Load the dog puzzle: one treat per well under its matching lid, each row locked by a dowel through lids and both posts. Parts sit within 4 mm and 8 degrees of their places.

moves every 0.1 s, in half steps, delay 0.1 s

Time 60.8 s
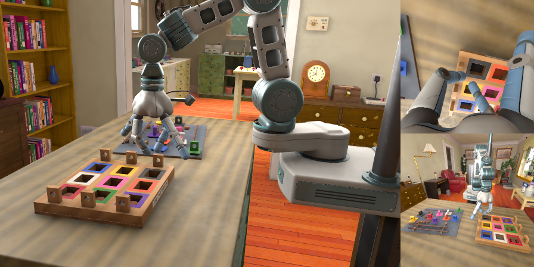C517 R471574467500600500434500425014t500484657i624500638m500517657r376500638e534474470

R512500608500498500500
R513500606502498501500
R513500606503496499500
R512498608
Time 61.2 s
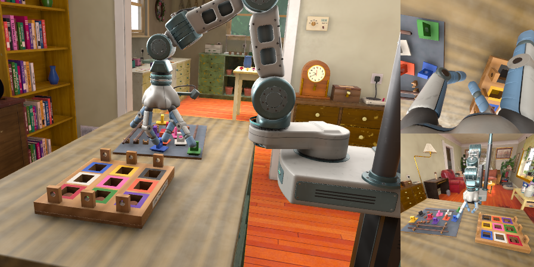C517 R474574490500600500436500423014t500484657i624500638m500517657r376500638e536473480

R512500608500498500500
R512500608500496500500
R512500608
R512500608500498500500
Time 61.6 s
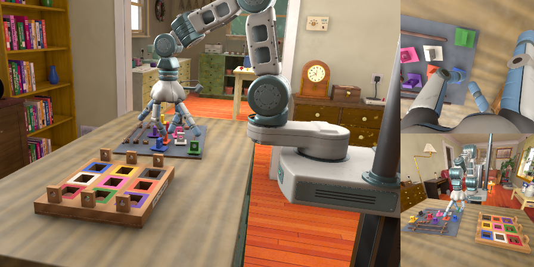C517 R477574513500600500438500422014t500484657i624500638m500517657r376500638e536473491

R513500606500498500500
R513500606502496501500
R513500606
R512500608502498501500
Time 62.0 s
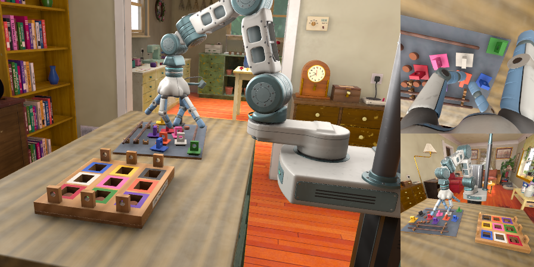C517 R480574536500600500440500420014t500484657i624500638m500517657r376500638e534475503

R512500608500498500500
R512500608501496498500
R512502605
R512510593502498501500
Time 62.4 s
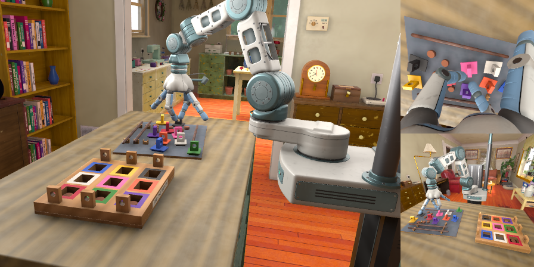C517 R482574559501600500441500419014t500484657i624500638m500517657r376500638e532478517

R510518581502498501500
R506524552
R502526524
R500516507
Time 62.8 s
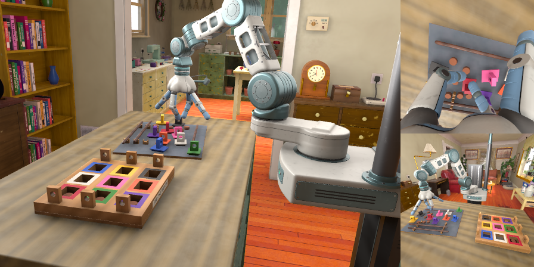C517 R484579571500600500442500418014t500484657i624500638m500517657r376500638e530482526

hold
hold
hold
hold
hold
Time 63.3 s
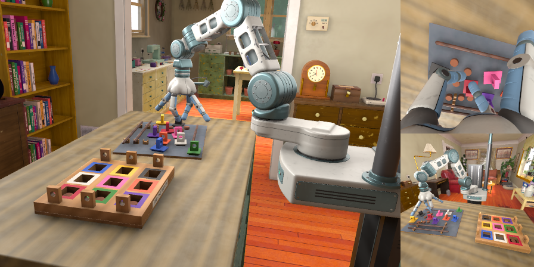C517 R484579571500600500442500418014t500484657i624500638m500517657r376500638e530482526

R499518497
R499534497
R501540498
R500534500
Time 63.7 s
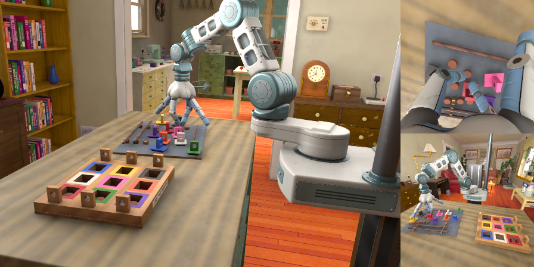C517 R484585571500600500442500418014t500484657i624500638m500517657r376500638e528483527

R500520500
hold
hold
Rt500505500m500496500
hold
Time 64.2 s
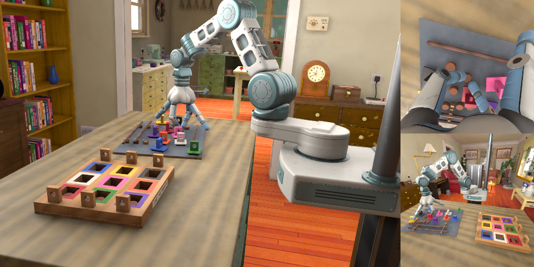C517 R484588571500600500442500418014t500484657i624500638m500517657r376500638e528484528

Rt500505500m500496500
Rt500505500m500496500
Rt500505500m500496500
Rt500505500m500496500
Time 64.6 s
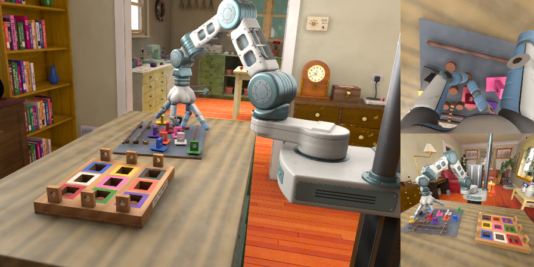C517 R484588571500600500442500418004t500489657i624500638m500512657r376500638e528484528

Rt500501499m500498499
Rt500503497i498500502m500494496r502500502
R500502500i495500504r505500504
Ri494500505m500495497r506500505
